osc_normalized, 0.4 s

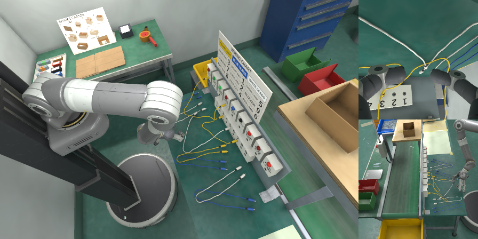R 437 -28 834, 61 23 -76, -20 97 14, 35, tips 0 -30 158, 30 124 157, 0 28 160, -30 125 157. Base. Camera 286 -576 1781, 17 53 -83, 87 -48 -13

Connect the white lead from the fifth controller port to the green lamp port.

[0.103, 0.070, -0.056, 0.016, 0.032, 0.062, 0.55, 0.000, 0.000, 0.000, 0.000, 0.000, 0.000, 0.000, 0.000, 0.000, 0.000, 0.000, 0.000, 0.000, 0.000, 0.000]
